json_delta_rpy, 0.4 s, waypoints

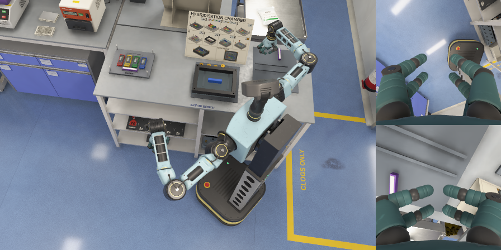R 347 -606 104, 0 1 -100, 54 84 1, 12, tips 19 -14 110, 19 14 109, -19 14 109, -19 -15 109. L 338 369 161, 0 0 -100, 0 -100 0, 38, tips 19 27 131, 19 -27 131, -19 -27 131, -19 27 131. Base. Camera -221 798 1660, 32 -37 -88, -72 -69 3

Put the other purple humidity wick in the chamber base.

{"right": {"position": {"x": -34.8, "y": -122.4, "z": -17.2}, "rotation": {"roll": -0.3, "pitch": 0.1, "yaw": -16.4}, "thumb": {"thumb_x": 0.0, "thumb_y": -0.1, "thumb_z": -0.1}, "index": {"index_x": 0.0, "index_y": -0.4, "index_z": -0.1}, "middle": {"middle_x": 0.0, "middle_y": -0.4, "middle_z": 0.0}, "ring": {"ring_x": 0.0, "ring_y": 0.4, "ring_z": -0.1}}, "left": {"position": {"x": 0.0, "y": -0.2, "z": 0.1}, "grip": 0.33, "index": {"index_x": 0.0, "index_y": -0.6, "index_z": -0.3}, "middle": {"middle_x": 0.0, "middle_y": -0.6, "middle_z": -0.3}, "ring": {"ring_x": 0.0, "ring_y": 0.2, "ring_z": 0.0}}, "base": {"forward": 0.1, "left": 0.1, "turn_left": 0.0}}
